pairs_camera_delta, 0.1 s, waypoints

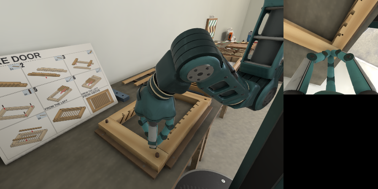R 34 122 370, 2 88 47, 73 31 -60, 0, tips 0 -9 153, 7 4 153, -7 4 152. Base. Camera 357, -2 -88 -48

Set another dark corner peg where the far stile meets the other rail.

position x=-20 y=-32 z=+39 rotation rx=-0.4 ry=+2.4 rz=+1.9 grip=+21 thumb thumb_x=+0 thumb_y=-12 thumb_z=-1 index index_x=+11 index_y=+6 index_z=-1 middle middle_x=-11 middle_y=+7 middle_z=+0 | base forward=+0 left=+0 turn_left=+0.0
